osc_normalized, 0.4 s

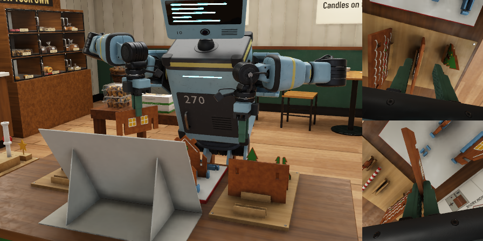R 507 -124 229, 0 0 -100, 50 87 0, 6. L 468 243 165, 1 0 -100, -100 -1 -1, 36. Base. Camera 1628 480 515, -90 -35 -24, -36 93 -1

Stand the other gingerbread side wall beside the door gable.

[0.089, 0.418, -0.042, -0.004, -0.009, 0.451, 1.00, 0.000, 0.335, -0.237, -0.002, -0.001, -0.007, 0.35, 0.000, 0.000, 0.000]
